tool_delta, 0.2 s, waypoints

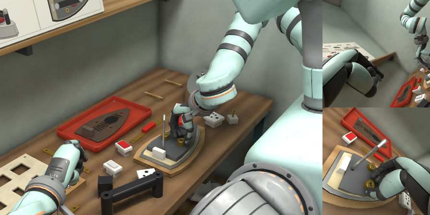R 67 594 917, 1 100 0, -56 0 83, 23, tips 13 22 104, 20 57 105, 6 57 105. L -134 483 665, 18 53 83, -11 85 -51, 0, tips 18 -37 67, 15 -39 104, 5 -37 62. Base. Camera 650, 1 49 87, 100 -3 0

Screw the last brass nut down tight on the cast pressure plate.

R500501500500501445499t500500500i500499500m499500500 L500500501499500500500t500500500i500499501m500500500 B500500500
